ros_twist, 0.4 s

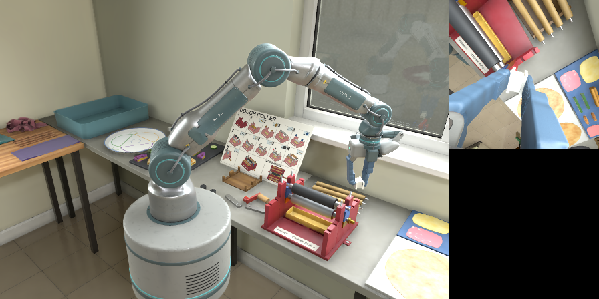R -241 -580 226, 0 -1 -100, -54 -84 1, 27. Base. Camera -867 360 838, 77 -48 -43, -53 -85 0

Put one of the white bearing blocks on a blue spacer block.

twist: {linear: {x: -0.012, y: 0.110, z: -0.019}, angular: {x: -0.02, y: -0.01, z: -1.26}}
gripper: {position: 0.017}
cmd_vel: {linear: {x: 0.000, y: 0.000}, angular: {z: 0.000}}
